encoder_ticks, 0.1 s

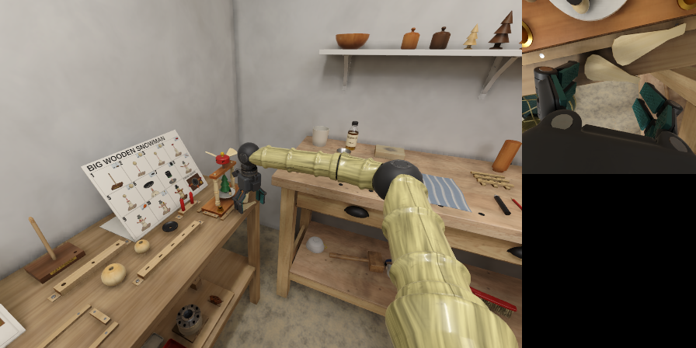R joints 94 55 82 86 92 85 24, 833 -412 839, 2 0 -100, 11 -99 0, 97. Torso joints 538. Base. Head -31 28. Camera 129 -48 1414, 76 -45 -48, -51 -86 0
3121,2672,2981,3025,3100,3012,2323,97,538,0,0,2048,1698,2371

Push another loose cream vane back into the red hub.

3119,2672,2979,3026,3099,3008,2324,97,538,0,0,2048,1699,2372
